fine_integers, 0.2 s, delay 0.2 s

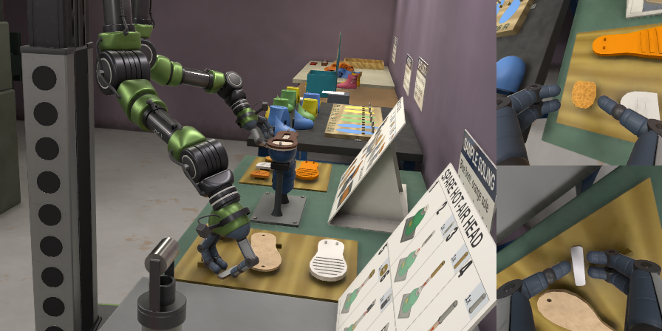R 383 -525 768, 0 0 -100, -82 58 0, 21, tips 0 -20 129, 12 18 131, -12 18 130. L 475 351 841, 68 21 -71, -6 -94 -33, 49, tips 0 33 130, 12 -32 131, -12 -32 131. Base. Camera 425 -1624 1305, -1 96 -27, 100 2 5
38282,-52536,76758,14422,-27883,-55,2060,0,-1957,12932,1151,1812,13110,-1151,1815,13042,47540,35069,84081,-26496,2489,-10218,4863,0,3336,13034,1151,-3237,13149,-1152,-3237,13150,0,0,0

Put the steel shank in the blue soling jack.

38301,-52543,76740,14429,-27877,-44,794,0,-1264,12934,1152,1112,13077,-1151,1144,13044,47531,35057,84087,-26499,2487,-10221,4892,0,3277,13008,1151,-3173,13179,-1152,-3173,13179,-2,1,6
